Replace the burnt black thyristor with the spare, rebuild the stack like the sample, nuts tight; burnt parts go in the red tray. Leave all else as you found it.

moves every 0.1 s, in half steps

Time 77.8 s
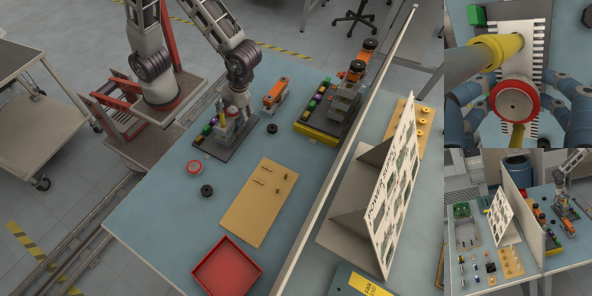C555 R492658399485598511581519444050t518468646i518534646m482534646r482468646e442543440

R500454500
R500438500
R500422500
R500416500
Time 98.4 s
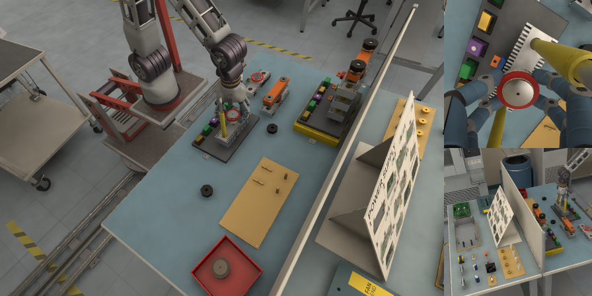C555 R492660399500600500600500492034t519475646i518525646m482525646r482475646e434540446

R500528500
hold
R500498500
Rt499520492i501469487m501471488r501530487
Ri501469487m501471488r501530487
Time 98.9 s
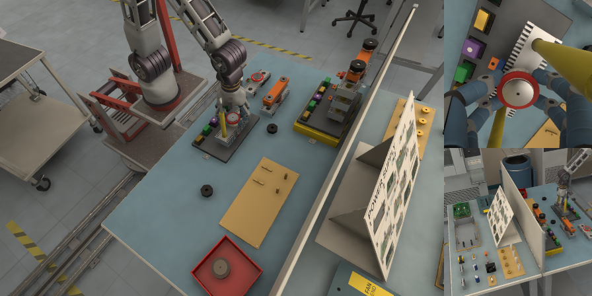C555 R492663399500600500600500492034t519475646i518525646m482525646r482475646e436541445

R500504500i501469487m501471488r501530487
R500510500i501469487m501471488r501529488
R500514500i501469487m501471488r501529488
R500512500i501469487m501471488r501529488
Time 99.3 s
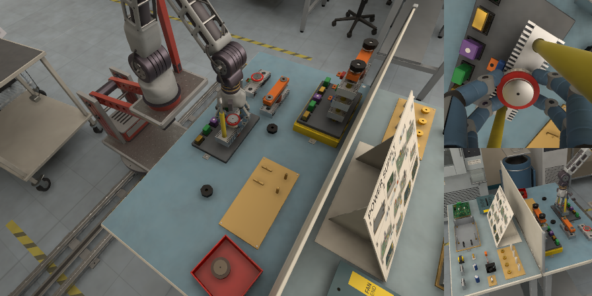C555 R492665399500600500600500492034t519476646i518525646m482525646r482475646e437541444

R500512500i502469487m502471488r502529488
R500512500t499515495i501476492m501477492r501523492
R500508500t500505499i500492498m500492498r500508498
R500504500t500499500i500500501m500500501r500500501
Ri500501500m500501500r500499500
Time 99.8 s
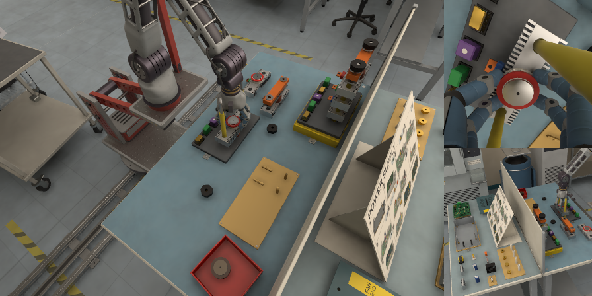C555 R492667398500600500600500492037t519474646i518527647m482527646r482473646e438541443

Rt500499500
Ri500500499m500501499r500500499
Rt500498500i500502500m500502500r500498500
Rt499493500i500507500m500507500r500493500
Rt499487500i500512500m500512500r500488500
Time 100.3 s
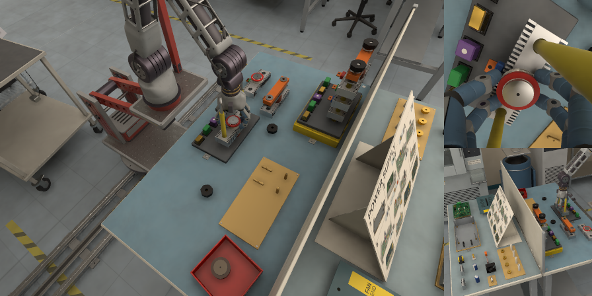C555 R492667399500600500600500492041t519472646i518529646m482529646r482472646e438541443

Rt499490500i500510500m500510500
Rt500495500i500506500m500506500r500494500
R500494500i500501500
R500480500
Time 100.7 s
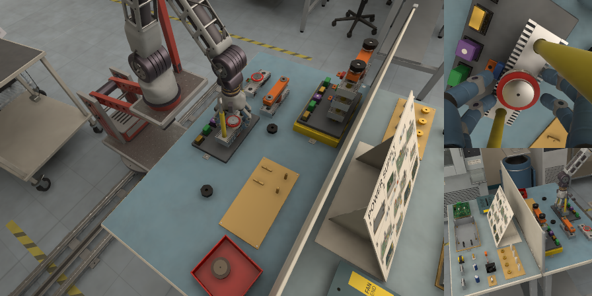C555 R492667399500600500600500492061t519462646i518539646m482539646r482461646e438541443

R500460500
R500428500
R500400500t500498500i500502500m500502500r500498500
R499384502t500497500
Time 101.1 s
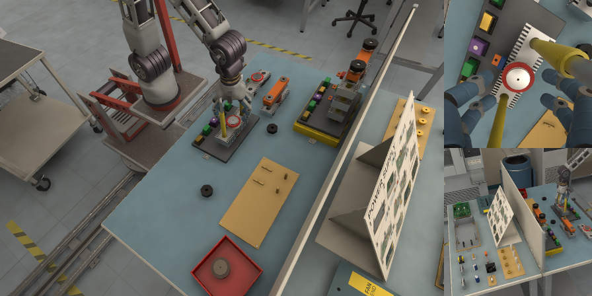C555 R492654399500600500600500492061t519462646i518539646m482539646r482461646e431539448

R502382501
R502382501
R500386500i500501500
R500396500
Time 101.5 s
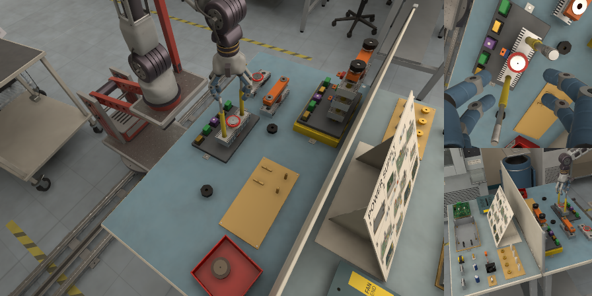C555 R492630399500600500600500491065t519459646i518540646m482540646r482460646e423537455

R502416505
R512454529501504503500
R522490554501508503500
R534528582502514505500
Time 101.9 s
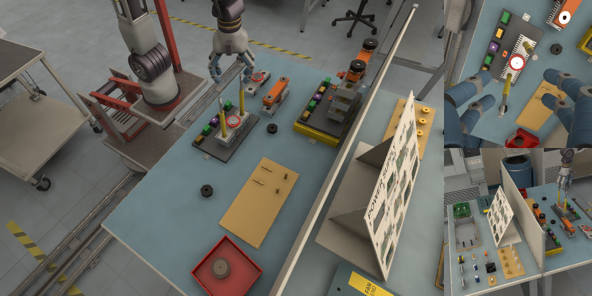C555 R495619404499600500599501489066t519459646i518541646m482540646r482460646e420537458

R540548600504518506500
R546562607506522507500
R544566606505524509500
R542570605505528509500
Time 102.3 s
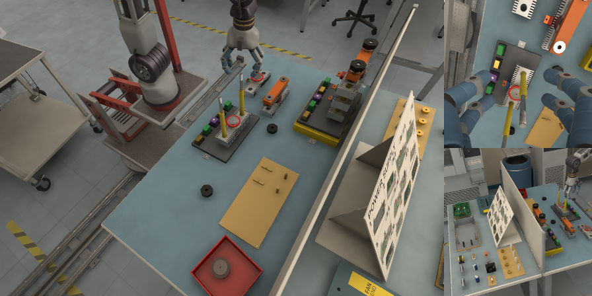C555 R503630425494600503596506475066t519459646i518541646m482540646r482460646e425537458

R542572605505528509500
R541574603505528509500
R543576601505526509500
R540576600503526508500
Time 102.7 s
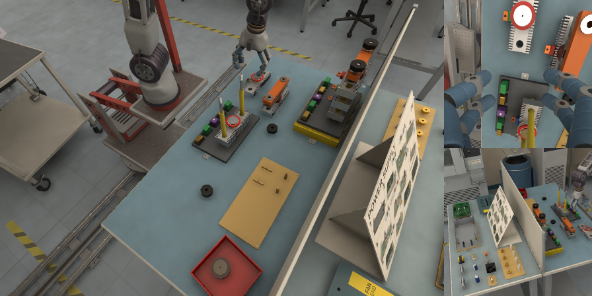C555 R512645446489599507589513457066t519459646i518541646m482540646r482460646e437539458

R539578597503522508500
R537578590501518507500
R534572576502514505500
R520556551
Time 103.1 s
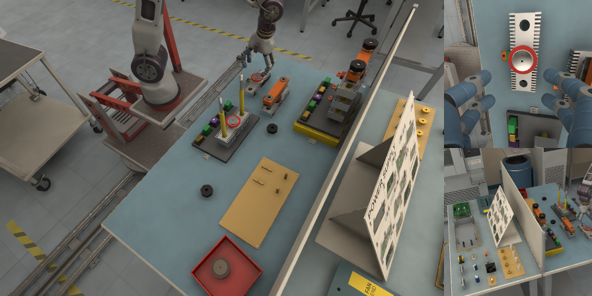C555 R520660464484598510582519445066t519459646i518541646m482540646r482460646e452544461

R509538525502504501500
R503520508
hold
hold
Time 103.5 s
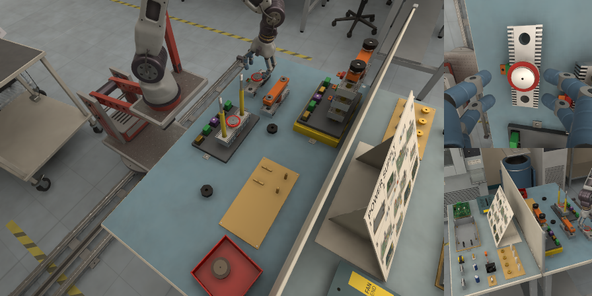C555 R521665468484598511581519444066t519459646i518541646m482540646r482460646e457546462

hold
R500510500
R500524500
R500548500
